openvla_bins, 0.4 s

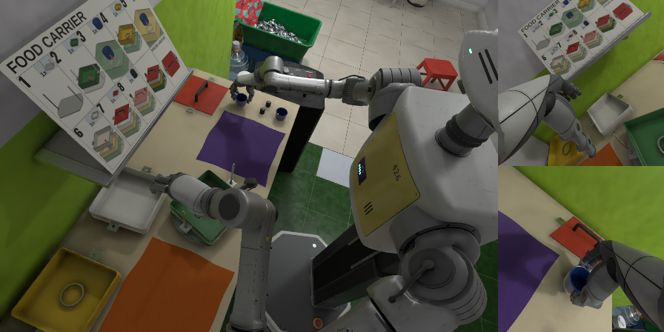R -36 -310 1343, -13 54 83, -93 -35 8, 46, tips 13 19 134, 25 81 135, 6 81 135, -12 76 131. L -173 80 740, -39 36 84, 78 62 9, 104, tips 9 10 133, 25 -112 135, 6 -113 135, -11 -113 131. Base. Camera 1817, 14 -54 -83

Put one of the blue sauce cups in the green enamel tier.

131 116 109 128 128 128 74 127 128 128 128 128 128 128 128 129 128 128 128 128 128 128 128 128 128 255 128 128 128 128 128 128 128 128 128 128 128 128 128 128 128
